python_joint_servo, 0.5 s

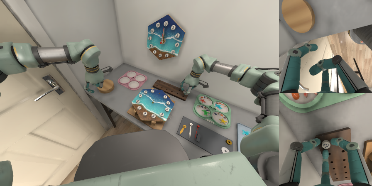R joints 85 59 -97 83 -119 93 83, 518 -432 34, 0 0 -100, -6 100 0, 32, tips 0 -24 146, 21 12 147, -21 12 147. L joints 104 31 -105 102 -122 105 -85, 519 176 151, 10 17 -98, -49 -85 -19, 46, tips 0 -28 102, 28 -16 147, -28 -16 147. Torso joints 378. Base. Camera 103 -13 560, 64 -10 -76, -15 -99 0
right.servo_j([1.483, 1.029, -1.696, 1.446, -2.083, 1.629, 1.449])
right.gripper.move(0.032)
right.move_thumb(0.000, -0.024, 0.146)
right.move_index(0.021, 0.012, 0.147)
right.move_middle(-0.021, 0.012, 0.147)
left.servo_j([1.822, 0.545, -1.834, 1.774, -2.125, 1.837, -1.475])
left.gripper.move(0.046)
left.move_thumb(0.000, -0.028, 0.102)
left.move_index(0.028, -0.016, 0.147)
left.move_middle(-0.028, -0.016, 0.147)
torso.move(0.378)
base.move(0.000, 0.000, 0.000)

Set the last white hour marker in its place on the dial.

right.servo_j([1.476, 1.026, -1.694, 1.448, -2.085, 1.623, 1.457])
right.gripper.move(0.022)
right.move_thumb(0.000, -0.020, 0.147)
right.move_index(0.016, 0.009, 0.147)
right.move_middle(-0.016, 0.009, 0.147)
left.servo_j([1.822, 0.545, -1.834, 1.773, -2.125, 1.838, -1.475])
left.move_index(0.027, -0.016, 0.147)
left.move_middle(-0.028, -0.017, 0.147)
